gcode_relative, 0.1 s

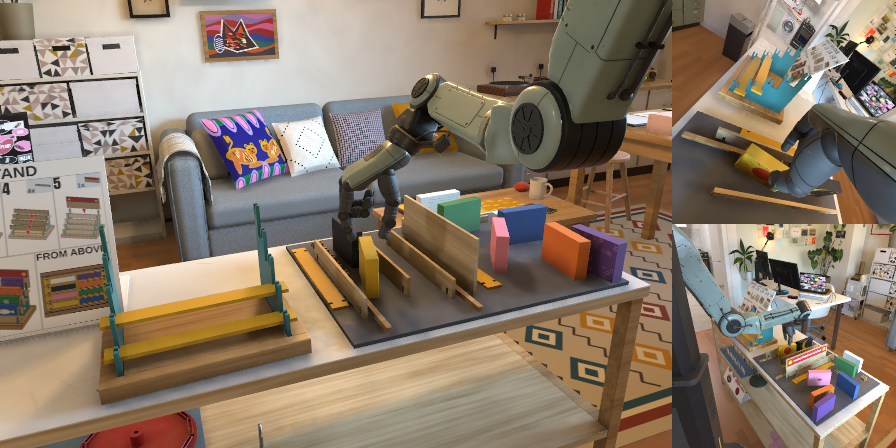R 427 -396 117, 1 1 -100, 96 29 1, 22, tips 19 27 149, 20 85 150, 7 53 89, -14 48 80. Base. Camera 277 491 469, 21 -91 -35, -98 -22 -4

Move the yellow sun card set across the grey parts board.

G91 G1 X0.0 Y-0.3 Z-0.3 A0.0 B0.2 C0.1 S22.2
